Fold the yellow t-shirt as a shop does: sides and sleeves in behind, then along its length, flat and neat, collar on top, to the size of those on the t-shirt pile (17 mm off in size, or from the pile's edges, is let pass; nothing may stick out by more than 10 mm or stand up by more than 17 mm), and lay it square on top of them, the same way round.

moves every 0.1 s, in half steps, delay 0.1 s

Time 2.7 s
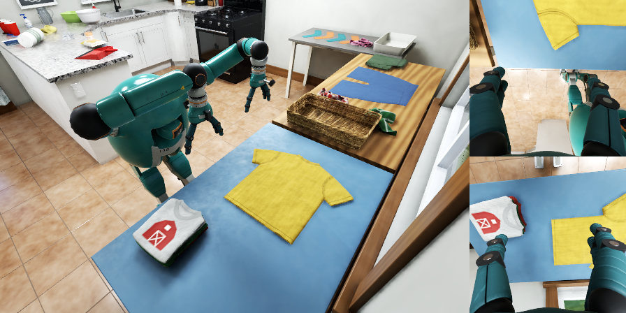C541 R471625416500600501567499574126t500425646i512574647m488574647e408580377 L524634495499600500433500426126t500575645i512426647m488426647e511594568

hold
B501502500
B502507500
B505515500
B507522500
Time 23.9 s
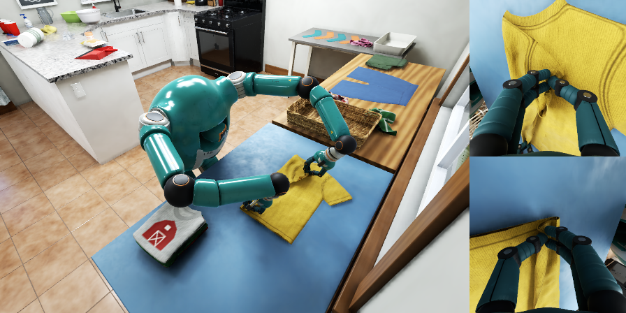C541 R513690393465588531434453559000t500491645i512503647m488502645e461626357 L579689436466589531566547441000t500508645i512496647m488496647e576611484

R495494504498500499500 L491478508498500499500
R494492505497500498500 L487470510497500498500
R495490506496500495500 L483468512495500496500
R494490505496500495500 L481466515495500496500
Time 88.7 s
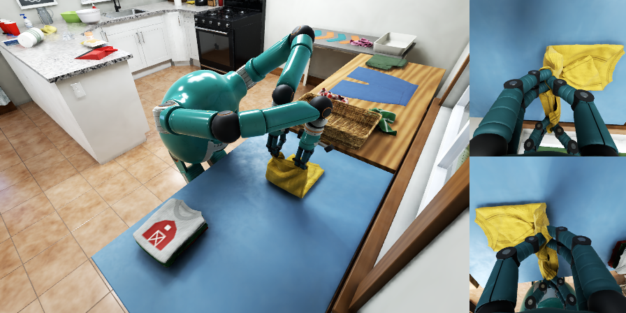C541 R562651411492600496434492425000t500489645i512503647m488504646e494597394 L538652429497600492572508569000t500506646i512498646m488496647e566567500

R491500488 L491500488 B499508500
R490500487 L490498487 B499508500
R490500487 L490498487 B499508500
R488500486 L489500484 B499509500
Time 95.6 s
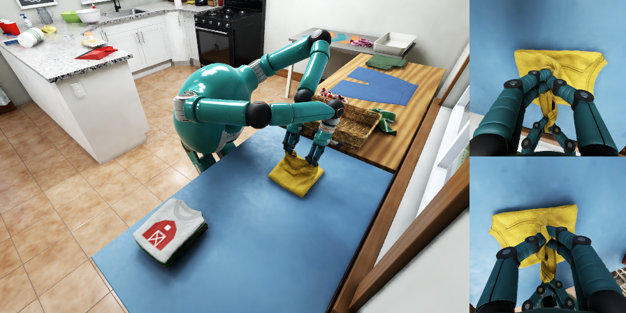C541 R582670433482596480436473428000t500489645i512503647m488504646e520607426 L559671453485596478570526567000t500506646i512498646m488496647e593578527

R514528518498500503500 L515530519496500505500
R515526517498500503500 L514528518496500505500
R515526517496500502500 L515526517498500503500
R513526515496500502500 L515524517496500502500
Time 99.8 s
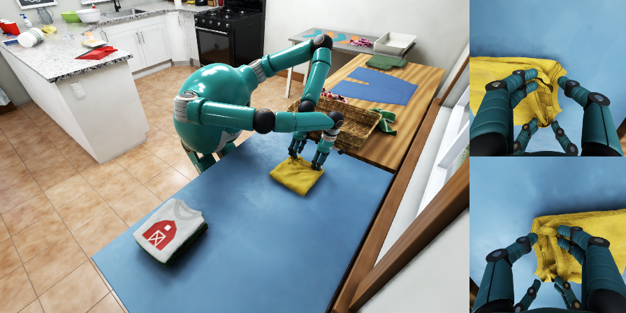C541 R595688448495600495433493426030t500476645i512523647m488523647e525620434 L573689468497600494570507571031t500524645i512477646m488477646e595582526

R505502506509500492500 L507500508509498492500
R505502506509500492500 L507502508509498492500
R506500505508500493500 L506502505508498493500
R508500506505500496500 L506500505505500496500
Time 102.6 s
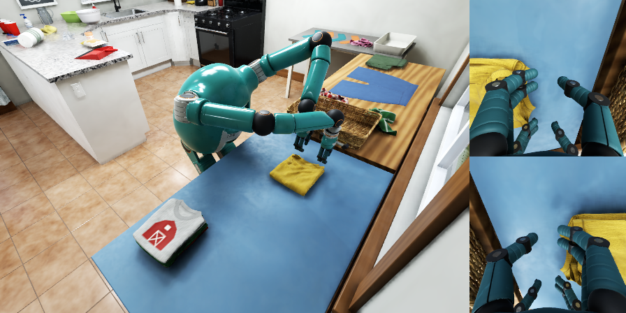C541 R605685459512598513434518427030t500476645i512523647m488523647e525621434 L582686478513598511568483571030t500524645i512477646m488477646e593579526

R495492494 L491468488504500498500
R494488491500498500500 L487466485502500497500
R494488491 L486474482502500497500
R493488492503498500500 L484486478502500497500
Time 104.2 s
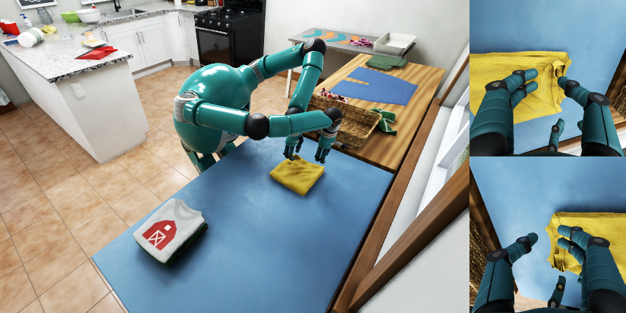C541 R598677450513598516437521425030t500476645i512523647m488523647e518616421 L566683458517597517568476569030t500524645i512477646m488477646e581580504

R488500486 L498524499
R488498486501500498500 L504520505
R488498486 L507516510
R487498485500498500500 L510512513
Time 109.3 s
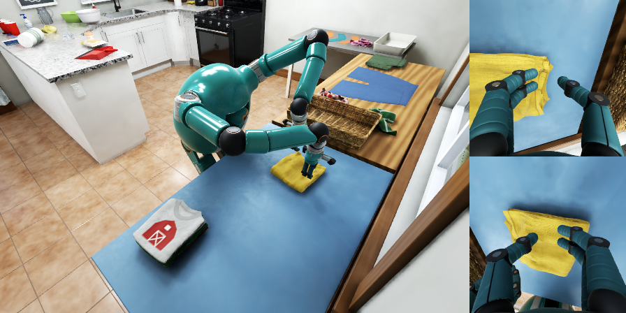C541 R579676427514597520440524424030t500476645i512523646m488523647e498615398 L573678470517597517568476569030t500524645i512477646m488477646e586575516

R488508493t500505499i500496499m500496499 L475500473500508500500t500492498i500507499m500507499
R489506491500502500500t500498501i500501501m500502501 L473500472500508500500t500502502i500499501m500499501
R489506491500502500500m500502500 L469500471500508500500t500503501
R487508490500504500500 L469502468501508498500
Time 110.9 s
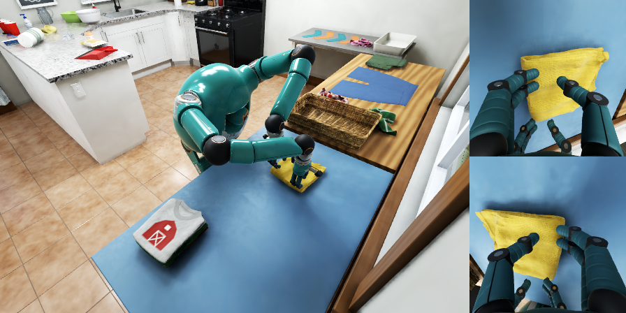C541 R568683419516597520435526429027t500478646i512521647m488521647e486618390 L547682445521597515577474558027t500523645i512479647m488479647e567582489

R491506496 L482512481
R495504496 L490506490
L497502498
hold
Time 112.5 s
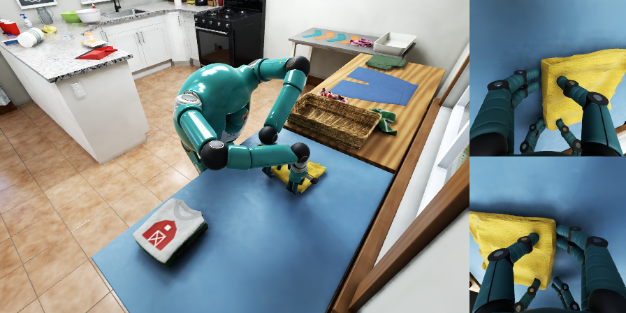C541 R565690418517597519434526429027t500478646i512521647m488521647e483621389 L541691440521597515578474558027t500523645i512479647m488479647e562590483

hold
L500502500
R500502500 L500504500
R500506500 L500506500
R500508500 L500508500
R500510500 L500508500
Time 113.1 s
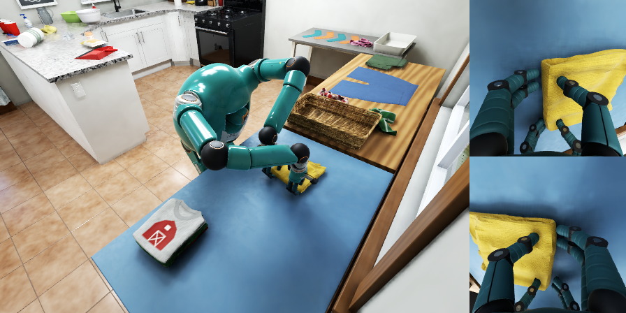C541 R565691418517597519434526429027t500478646i512521647m488521647e483622389 L541692440521597515578474558027t500523645i512479647m488479647e562590482

R500508500 L500508500
R500508500 L500508500
hold
hold
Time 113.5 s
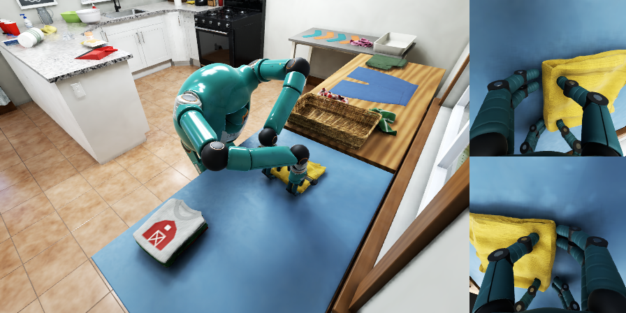C541 R565693418517597519434526429026t500478646i512521647m488521646e484622389 L541694440521597515578474558027t500523645i512479647m488479647e562591482

hold
R500504503506500495500t500505500i500495500m500495500 L503502500505500494500t500495500i500505500m500505500
R502504504510500490500 L504502501509500489500
R500504503511500489500t500505500 L503502502510500487500t500495500i500505500m500505500
R502504504511500489500t500506499i500496500m500496500 L503502502510500490500t500495500i500505500m500505500
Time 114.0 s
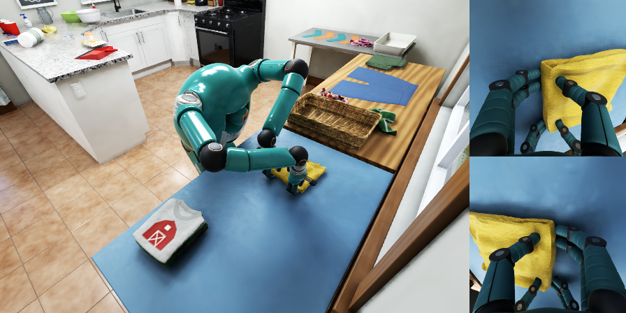C541 R565693418520595523435530430020t500480646i512518646m488518646e482624388 L542694440525595518576469557021t500520645i512482647m488481647e559592480

R504504505511500489500i500496500m500496500 L503502502510500490500t500495500i500505500m500505500
R504504505511500489500t500506500i500496501m500496501 L504502501510500487500t500495500i500505500m500505500
R502504504510500487500i500496500m500496500 L503502502510500487500t500495500i500506500m500505500
R503504502509500489500t500505500i500495500m500496500 L503502502510500490500t500494500i500506500m500506500
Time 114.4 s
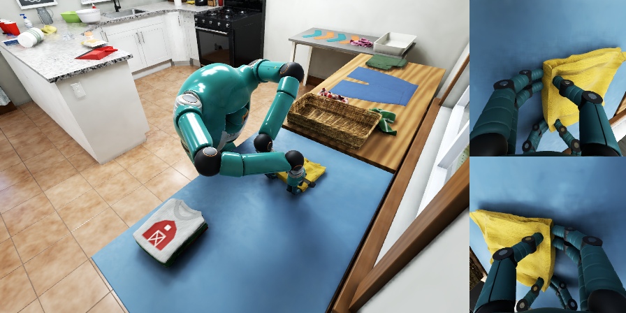C541 R566693419528591530438541433011t500485645i512513646m488514646e477626387 L542694441533591524574459554012t500516646i512486647m488486647e555594478

Rt500506500i500495500m500495500 L503502502508500493500t500494500i500506500m500506500
R502504501504500498500t500506499i500495500 L502500501502500497500t500494499i500507499m500506499
Rt500507499i500494500m500495500 L502500501t500498499i500508499m500507499
R499504502500500500500t500501499i500494500m500494500 Li500508499m500507499
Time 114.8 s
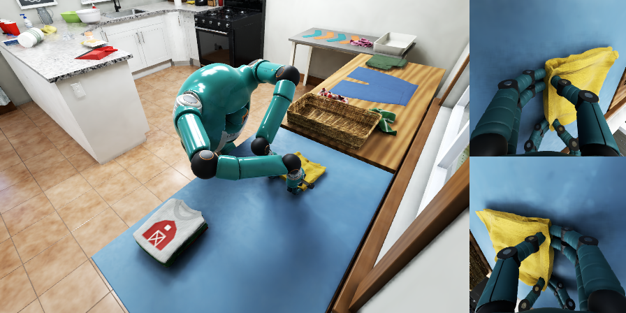C541 R567693419532588534440547435005t500488647i512510647m488510647e475628386 L543694441537588529571453552005t500513647i512490648m488490648e552596476

Rt500501499i500493499 Li500509499m500507499
Ri500492499m500493499 Li500508498m500508499
R502502501i500492499m500492499 Lt500490496i500508496m500506497
Rt500509497i500493497m500494498 Lt500480491i500515492m500513493
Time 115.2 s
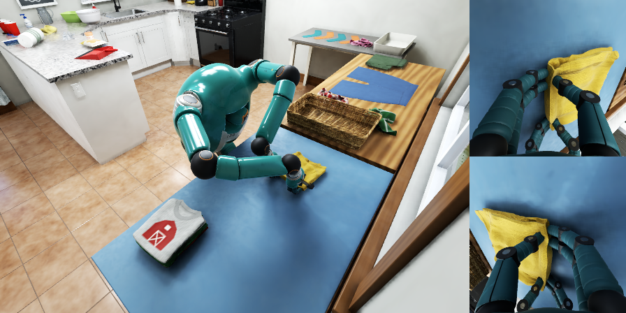C541 R567693419533588534440547435003t500486647i512506648m488507648e475628386 L543694441537588529571453552004t500516647i512494649m488494648e552596476

Rt500519492i500486493m500487494 Lt500471485i500521488m500519489
Rt500529485i500480488m500481489 Lt500470484i500522488m500521489
Rt500530484i500478488m500479488 Lm500521489
Rt500529484
hold
R500500500 L500498500
R502490501499500502500 L502488501499500502500
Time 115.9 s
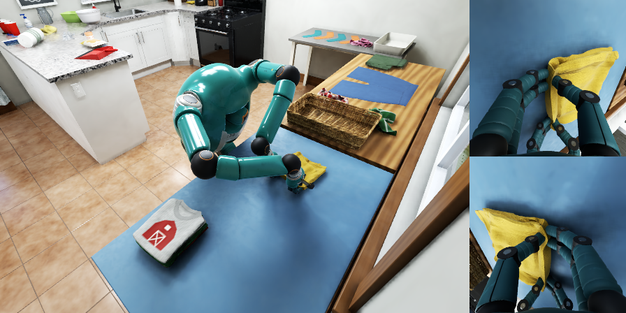C541 R567693420533588534440547435000t500488646i512504648m488505647e475628386 L543694441537588529571453552002t500514646i512495648m488495647e552596476

R503478502499500504500 L503478502499500504500
R506470505498500506500e515474504 L505472504498500506500
R508468506498500506500 L505468506498500506500
R508466509495500506500 L507466508496498505500
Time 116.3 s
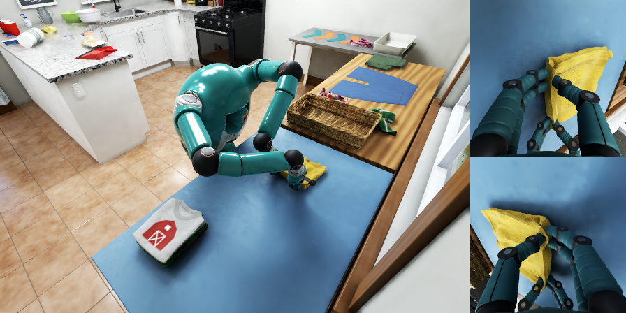C541 R567688420530590533439544434000t500489646i512504647m488504647e477625386 L544689442535590528573456553002t500514646i512494648m488495647e554593478

R510464510495500506500 L508464509495498506500
R511464511492500507500 L511464511494500508500
R514462511492500507500 L513462513494500508500
R515462514494500508500 L513462515494500508500
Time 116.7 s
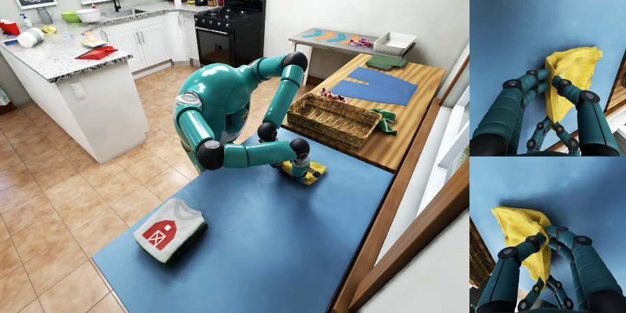C541 R569681423525592529437538432000t500490646i512504647m488504647e481620388 L546682444530592524574461555002t500514646i512494648m488495647e559586483

R516460515494500508500 L515460517492500507500
R516460515492500507500 L515460517492500507500
R518458516492500507500 L515458517494500508500
R517458518492500507500 L515458519494500508500
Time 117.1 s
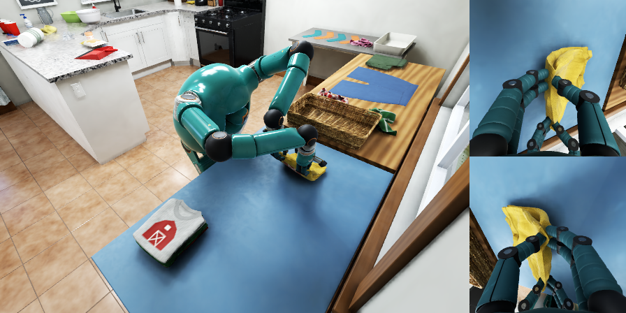C541 R572672426520595524435531431000t500490646i512504647m488504647e487614391 L549673447525595519576468557002t500513646i512494648m488495647e565578491

R517458518494500508500 L515458519494500508500
R517458518494500508500 L515456519494500508500
R517456518492500507500 L515458519495500506500
R517456518492500507500 L515458519494500505500
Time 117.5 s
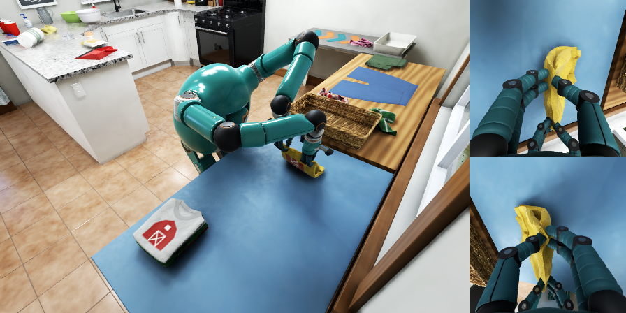C541 R576663430515597519434524429000t500490646i512504648m488504647e494609396 L552664451520597514578476558002t500513646i512494648m488495647e571572501

R517458518494500508500 L515458519494500508500
R518458519495500506500 L515456519494500508500
R515458519494500505500 L515456519495500506500
R514456518494500505500 L514458518495500506500
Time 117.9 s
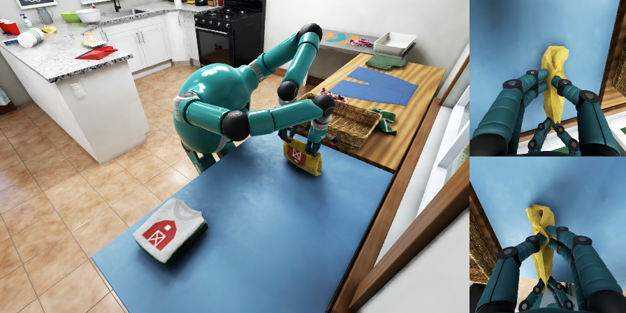C541 R579654434510598515433518428000t500490646i512504648m488504647e501603403 L556654455515598509579482559001t500513646i512494648m488495647e577568511

R513458515494502505500 L512460517494500505500
R512460514492502507500 L512460517494500505500
R509460514494502508500 L509460517495502506500
R507458513495502506500 L508460516495502506500
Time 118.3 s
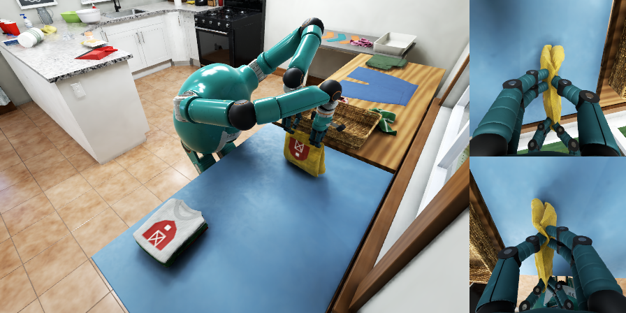C541 R581645437505599510432511428000t500490646i512504648m488504647e506598410 L558645459511599505580489559001t500513646i512494648m488495647e580565521

R505460514494502505500 L506462515495502506500
R503464512494502505500 L503464515495502506500
R503464512496502505500 L503466515496502505500e518508532
R503466512496502505500e511476529 L502468514496502505500e519510527
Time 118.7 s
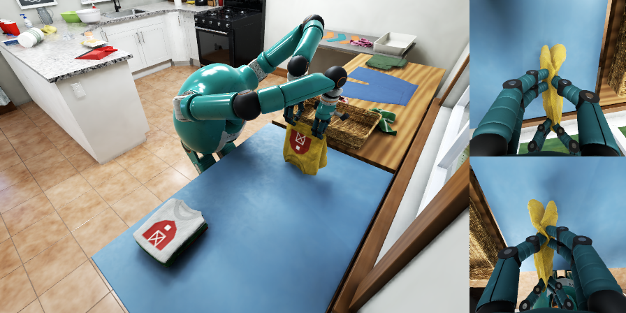C541 R582637440501600506430505429000t500490646i512504648m488504647e510593417 L559637462506600501581495558001t500513646i512494648m488495647e583564530

R501468511496502505500 L503470512496502505500e519512525
R500470510496502505500 L501470511496502505500e516510522
R500478507496502505500 L501478511498500503500e512510517
R499484504 L501486506
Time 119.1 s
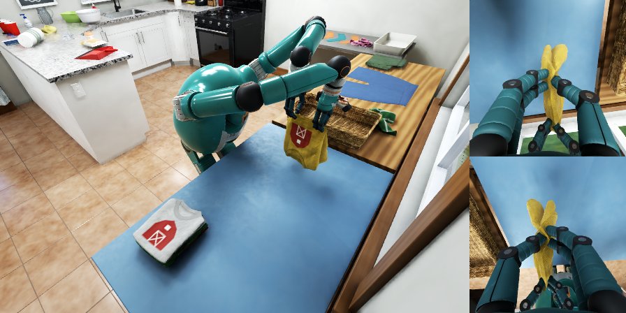C541 R582630442498600504429501429000t500490646i512504648m488504647e512589422 L560631464503600498582499557001t500513646i512494648m488495647e587566535

hold
hold
hold
hold
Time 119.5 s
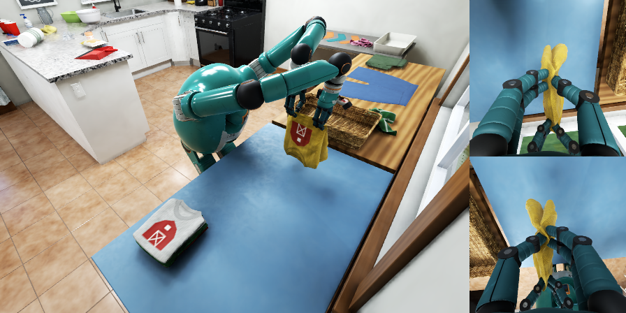C541 R582629442497600503429500430000t500490646i512504648m488504647e513588424 L560630465502600498582499557001t500513646i512494648m488495647e587567536

hold
hold
hold
hold
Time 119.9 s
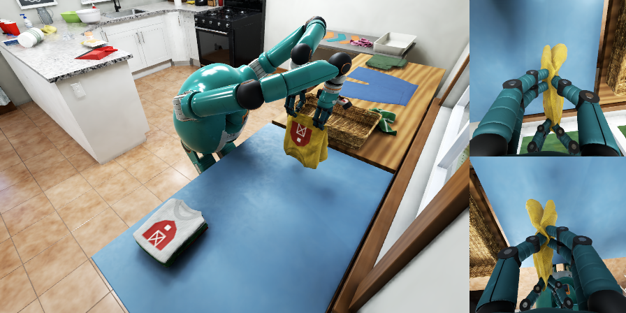C541 R582629443497600503429500430000t500490646i512504648m488504647e513588424 L560630465502600498582499557001t500513646i512494648m488495647e587567536

hold
hold
hold
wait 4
R497500498498506499500 L502498504500508500500
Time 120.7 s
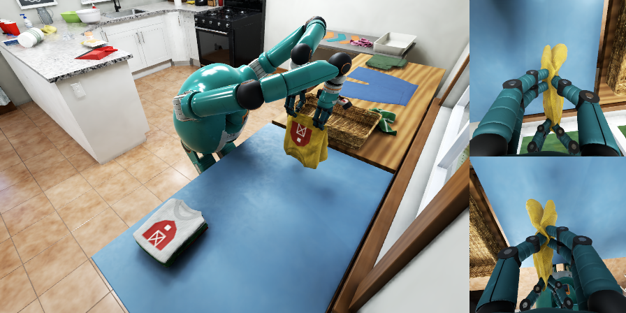C541 R582629443497600503429500430000t500490646i512504648m488504647e513588424 L560630465502600498582499557001t500513646i512494648m488495647e587567536

R492500497498514499500 L504498508500514500500
R491498496500520500500 L506498509500518500500
R488498496500520500500 L507498508500520500500
R486498495500522500500 L508498509500524500500
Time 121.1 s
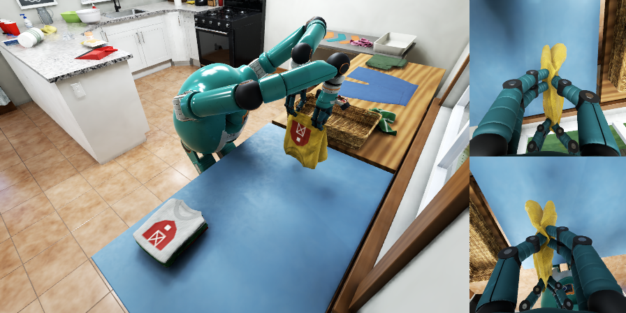C541 R581629442498600502423500436000t500490646i512504648m488504647e511587422 L560629466502600498587499550001t500513646i512494648m488495647e588567537

R486498495500524500500 L507498510500524500500
R485498496500526500500 L510498510500526500500e514516511
R482496497500528500500 L511498511500528500500e521526509
R480496497500530500500 L513498510500530500500
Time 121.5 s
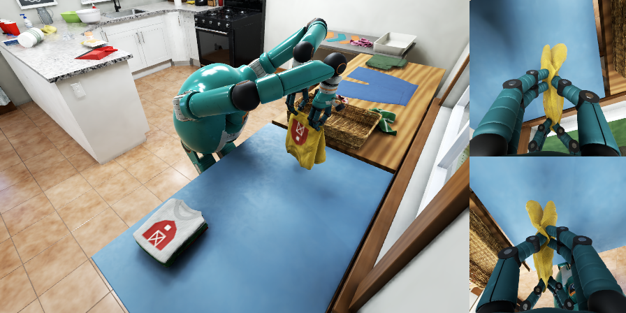C541 R578628441498600503413500450000t500490646i512504648m488504647e508586419 L562629468502600497594499534001t500513646i512494648m488495647e590570540

R480498497500532500500 L513498510500530500500
R480498500500532500500 L513496510500532500500
R479496501500532500500 L516496509501532498500
R479496501500534500500 L517498508501534498500
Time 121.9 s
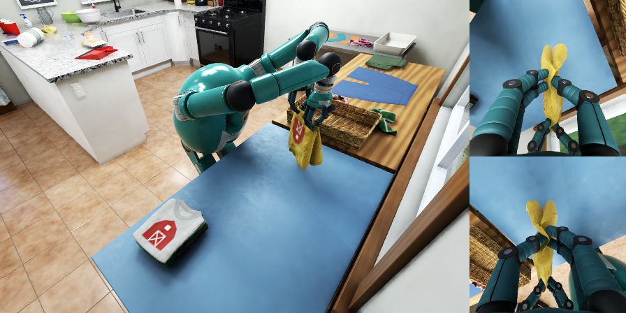C541 R574628441499600503404500472000t500490646i512504648m488504647e504584415 L565628470501600496599500511001t500513646i512494648m488495647e594574542

R478496503500536500500 L517498508500536500500
R478496506500538500500 L518496506500536500500
R477496507500538500500 L520496507501538498500
R476498509500538500500e476482492 L521496506503538500500
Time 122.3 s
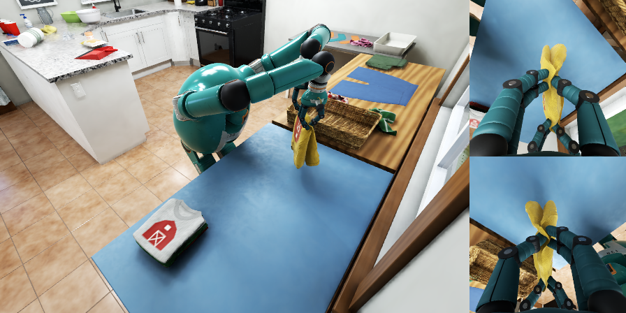C541 R568627442500600503400500501000t500490646i512504647m488504647e499581412 L569627472500600496598499482001t500513646i512494648m488495647e596577545

R476498512500538500500 L520496503502538501500
R479496514500540500500 L520496503500540500500
R479496517500542500500 L522496504500540500500m500520489e504506508
R480496520503542502500 L523498503503540502500e501500506
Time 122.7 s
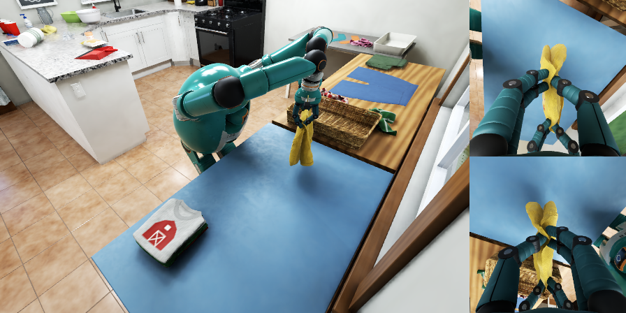C541 R564626444501600503404500526000t500490646i512504647m488504647e496578411 L573627472499600497590500457001t500513646i512495648m488496647e597579546

R481496521504540505500 L522496501504542505500e502502501
R485496523505540506500 L521496499505542506500
R487496527507542508500 L523496500507542508500
R488496529507542508500 L523498500507542508500
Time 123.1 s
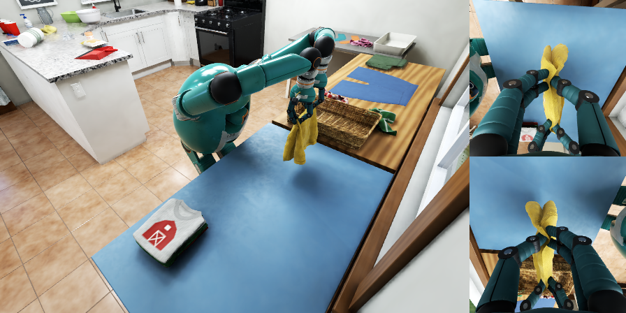C541 R560626448499600505416497554000t500490646i512504647m488504647e494575412 L578626473495600500573504432000t500512646i512495648m488496647e598580546

R488496531507542508500 L522496497508542506500
R490496533508542506500 L521496496509540504500
R492496534508542506500 L518496496509540504500
R494496534509540504500 L518498496509542504500
